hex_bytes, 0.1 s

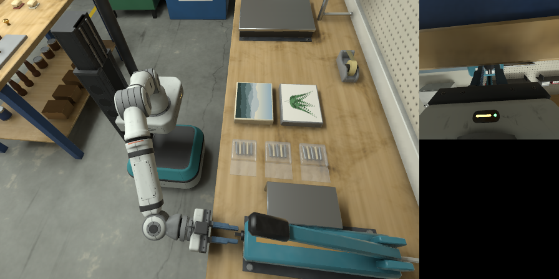R 23 702 112, 99 12 -11, 11 0 99, 24. Camera 1616, -6 85 53, 100 7 0

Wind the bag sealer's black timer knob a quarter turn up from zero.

7F580A7FE800800800FFB
